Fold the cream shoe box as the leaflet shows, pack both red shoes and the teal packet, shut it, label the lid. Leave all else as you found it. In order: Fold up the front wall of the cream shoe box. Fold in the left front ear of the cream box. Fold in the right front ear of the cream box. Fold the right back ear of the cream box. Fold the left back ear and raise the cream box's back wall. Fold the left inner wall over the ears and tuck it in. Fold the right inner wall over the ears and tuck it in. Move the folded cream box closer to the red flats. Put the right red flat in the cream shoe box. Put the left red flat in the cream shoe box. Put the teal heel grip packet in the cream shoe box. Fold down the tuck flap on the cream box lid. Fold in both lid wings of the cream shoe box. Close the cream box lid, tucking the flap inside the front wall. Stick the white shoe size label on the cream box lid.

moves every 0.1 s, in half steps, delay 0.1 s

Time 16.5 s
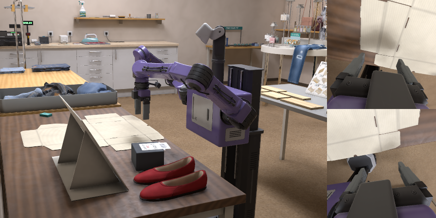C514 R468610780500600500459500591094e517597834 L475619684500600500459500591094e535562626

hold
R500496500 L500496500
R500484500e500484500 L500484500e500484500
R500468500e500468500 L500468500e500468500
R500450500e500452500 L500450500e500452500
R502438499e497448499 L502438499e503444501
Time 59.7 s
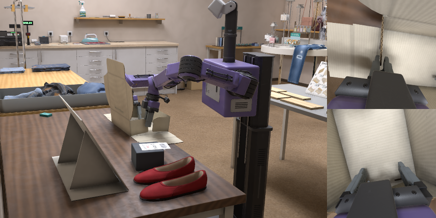C514 R456645762516592464408500460093e509599838 L480636710481598492460500591012e527555645

R506530499 L544396459513502485500e556462431
L574424433515502484500e575476402
R505530497 L597460411516502483500e591496385
L612498400516502483500e605520376
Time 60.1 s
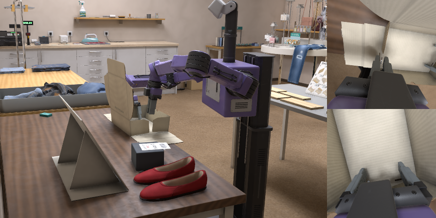C514 R456645762516592464408500460093e509599838 L486619704488599500460495592012e535549634

L615524398515502481500e612540382
L611548402514502482500e615558393
L606568407514500482500e619572407
L600586412514502482500
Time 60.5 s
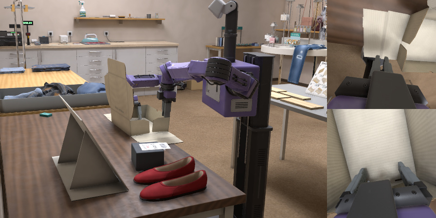C514 R456645762516592464408500460093e510599838 L503619689496600509460490591012e554555614

L591596421514502482500
L566600444513502485500
L540594468509500487500
L516566488506500490500
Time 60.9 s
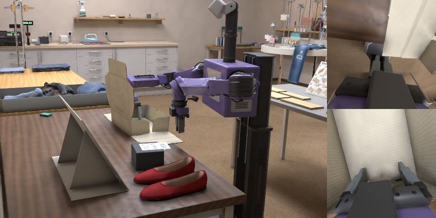C514 R456645762515592464408500460093e510599838 L521635673506598519460485591012e573568602

L505534496
hold
hold
hold
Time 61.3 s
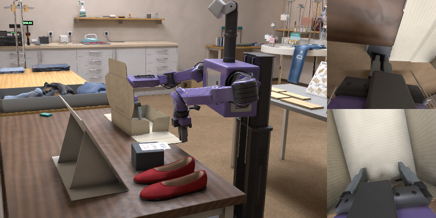C514 R456646762515592464408499460093e510599838 L524643671510597522460484590012e575571601

L494502501
hold
L502520508500498500500
L514554520500494500500
L517584525498492501500e478530504
L510594522
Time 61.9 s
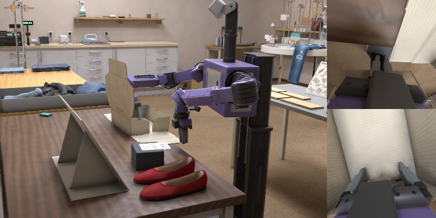C514 R456646762515592464408499460093e510599838 L525646672509597522458484590012e575572601

L499576516
L491542518
L486496522512500506500
L483450528531500514500
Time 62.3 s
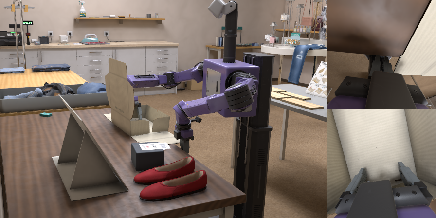C514 R456646762515592464408499460093e510599838 L526660676508597521456485589012e569576602

L478420533549500523504
L473406542558500528500
L460404550557500530517
L446410555552498530500
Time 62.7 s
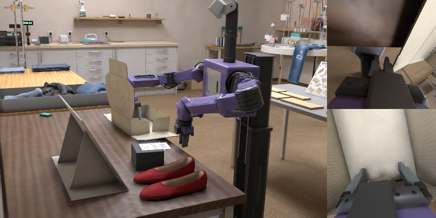C514 R456646762515592464408499460093e510599838 L524649680498590543459460582016e581577600

L427420551545494529522
L405430541539490530500
L387442537532488529536
L378456537524486526500e433498508
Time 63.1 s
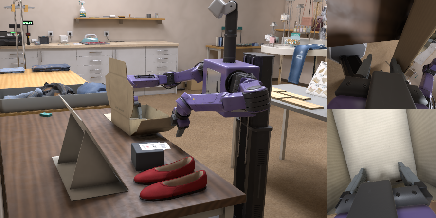C514 R456646762515592463408499460093e510599838 L516636688484575564466435568053e585577599

L395470531516488519500
L433484521
L469494508504496505500
hold
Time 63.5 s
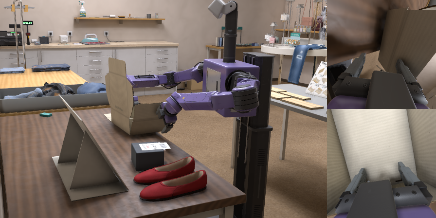C514 R456646762515592463408499460093e510599838 L497628694469562572473422556089e575577601

hold
hold
L466502527498498501500
L439500554497496504500
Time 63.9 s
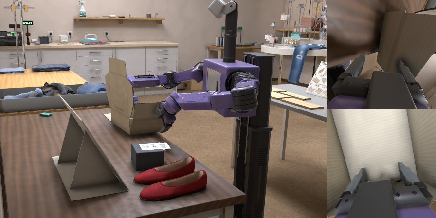C514 R456646762515592463408499460093e510599838 L496628694468561572473421555090e575577601

L425502578492496502500e385474542
L433506586488496497500e385466551
L443510585482498491500
L453512578476498487496
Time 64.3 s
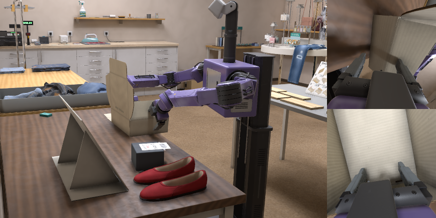C514 R456646762515592464408499460093e510599838 L487628705467564569473423558089e559573607

L467514556459500480500
L482514531445500473488
L492512511433500468500e426414604
L495512503428500466494e430422618
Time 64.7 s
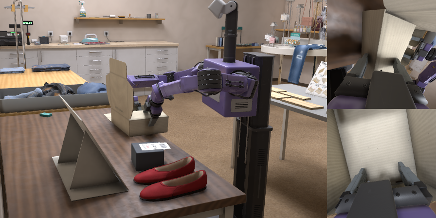C514 R456646762515592464408499460093e510599838 L481630715474579555465439572073e542562620

L497516499428500466500e434438630
L496518500433500468500e443450632
L496524495446498480500e459470609
L491530491458498491493
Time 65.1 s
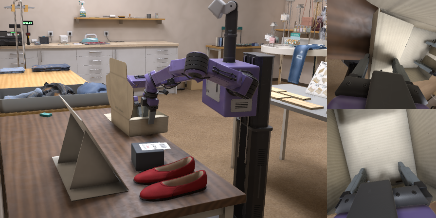C514 R456646762515592464408499460093e510599838 L481631715489597523458475587067e531550641

L489536487469500504500
L489540486474500510495
L488542484477500516500
L488546484478500519492
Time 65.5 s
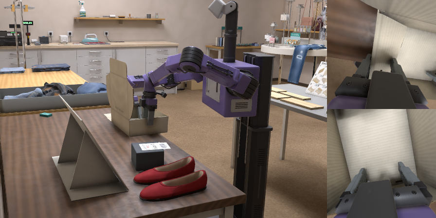C514 R456646762515592464409499460093e510599838 L480635714493600498457498590057e528547652

L486540480476502520500e494492534
L486540480476502518481
L491526473475502512500
L499518470478500504490
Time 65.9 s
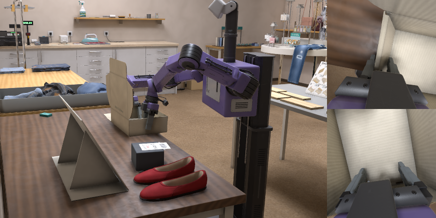C514 R456646762515592463409499460094e510599838 L479641710482597485457505590037e527545658

L500518469481500498490
L502520472483498497490
L501524475485498496490
L499528476487498495490
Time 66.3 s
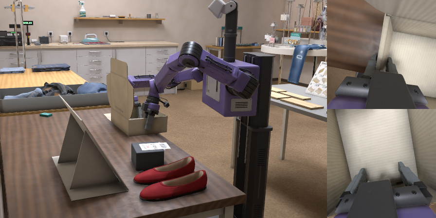C514 R456646763516592463409500459093e510599838 L478641709476595480458508590030e527544660

L499536476487498495490
L499546479487498495490
L499554479487498495490
L499562480486498494490
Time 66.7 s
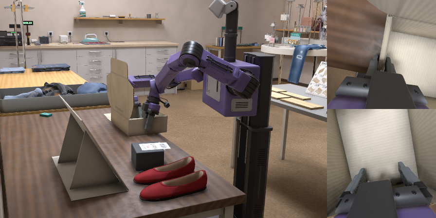C514 R456646763516592463409500459093e510599838 L479641709476595481457507590024e528543659

L498556486486498494490e483528524
L497542490
hold
L497538490488500494495
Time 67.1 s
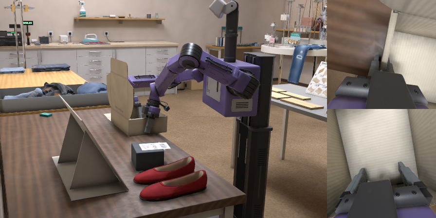C514 R457646762516592463409499459093e510599838 L479645707476595479457509590017e527545660

R498522501 L497528490
L498518492
L498516492
R498522501 L498514492
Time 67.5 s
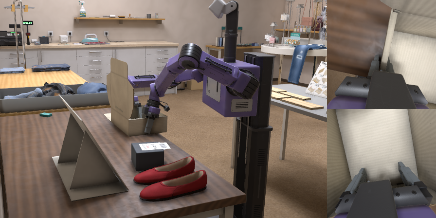C514 R457646762516592463409499459093e510599838 L479645707476595479457509590017e527545660

hold
hold
R493496508503498501500
R487468515512498503460
R489428514526504508460e481462493
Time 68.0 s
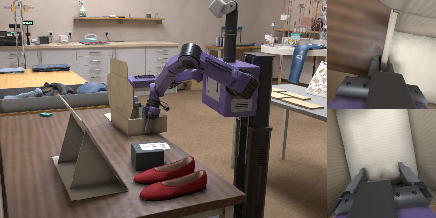C514 R457646762516592464409500459094e510599838 L479645707476595478457509590017e527545661

R496396511536514509460e474448488
R503390512532526507460e478444491
R502398523524538499470e490444503
R498410552518550491500
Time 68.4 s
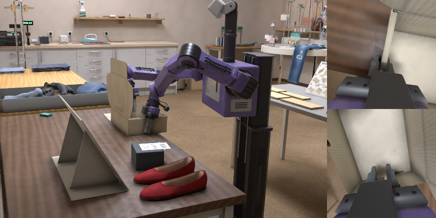C514 R456634764511597477407502463028e506592837 L478645707476595478457510590017e527545660

R493424581515560486500
R487450611515564484500
R479476628515566484500e539472544
R477500637515566486500e540484541
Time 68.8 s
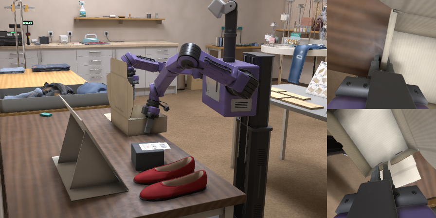C514 R456618774509598485401508493012e509582841 L478645707476595478457510590017e527545661

R477514637515566486500e537492535
R481526636515566486500e538496533
R484540632515566486500
R488556628517566485500
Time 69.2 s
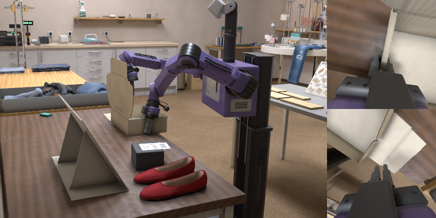C514 R452618800513599489409516537012e515580848 L478645707476595478457510590017e527545660

R492568622517566485500
R496580615515566486500
R497588604516564488500
R498590574514556489500
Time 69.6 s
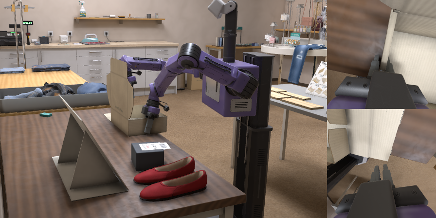C514 R451627819518598492429518567012e520580851 L478645707476595478457510590017e527545660

R498590541512546492500
R498594514508530494500e495524494
R500600500e497532493
R500598496e494528492
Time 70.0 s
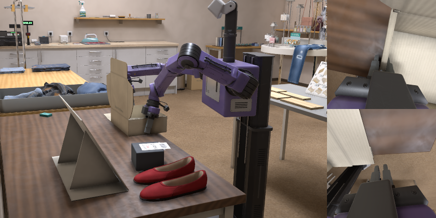C514 R451642831522597493455516588012e521583851 L478645707476595478457510590017e527545660

R501590493e494524492
R503558488
R507522481496500500500
R509472473479500493500
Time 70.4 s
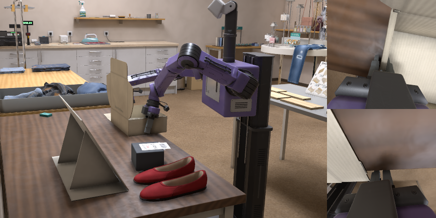C514 R452658831523597494459516590012e519588850 L478645707476595478457510590017e527545660

R514436469460500482504
R512410461446498475500
R514404447440498473517
R510408433441500475500
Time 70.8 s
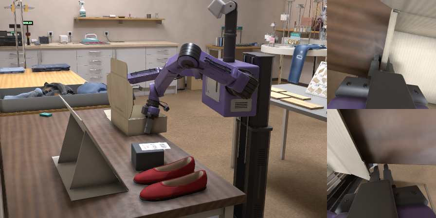C514 R454651826530592476461535585015e519586850 L478645707476595478457510590017e527545660

R505416422446502480522
R486426411451508486500e478506482
R467434398454510491536
R453448389460512495500
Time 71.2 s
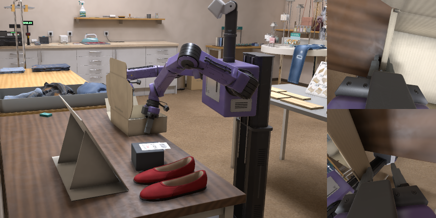C514 R456637816539578451467562571053e516585848 L478645707476595478457510590018e527545660

R452462387468512498500
R465478419481510498500
R481492456
R492500488497504499500
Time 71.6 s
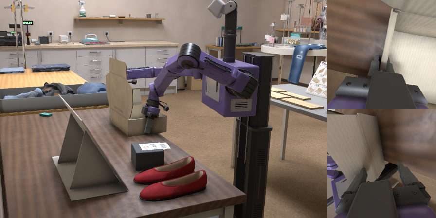C514 R448628796537563431473578557089e510587842 L478645707477595478456510589018e527545660

R496502497
hold
hold
R499502476499502503500
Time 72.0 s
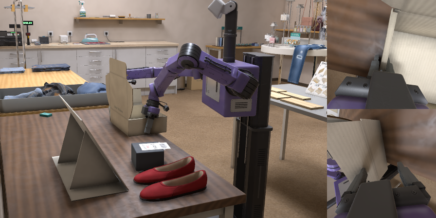C514 R447628794536562430474579556089e510587842 L478645707477595478456510589018e527545660

R501500442497506504503
R509500413501508506500e512504512
R520502404507506505500e511506510
R528508407515502508500
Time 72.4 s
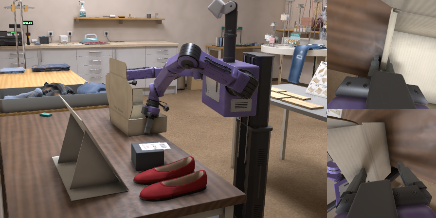C514 R448628787533562429474579556092e511587843 L478645707477595478456510589018e527545660

R530510415520502510493
R525510432534500515500
R514512460550500520488
R504512485562500528500
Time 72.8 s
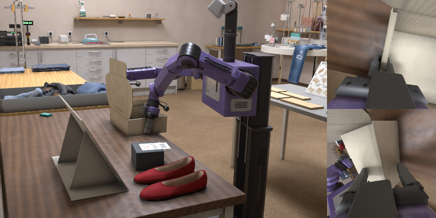C514 R453629772529572436470570565085e512587844 L478645707477595478456510589018e527545660

R499512498569500533494e481476485
R498516501572500534500e475480476
R496518502570500531500e469480468
R492522502557502530500e476488474
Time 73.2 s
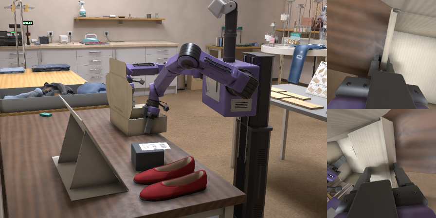C514 R454630770514594469461535585067e510582842 L478645707477595478456510589018e527545661

R487528504540502527493
R482534504522500527500
R482538504509500524494
R480540505501500526500
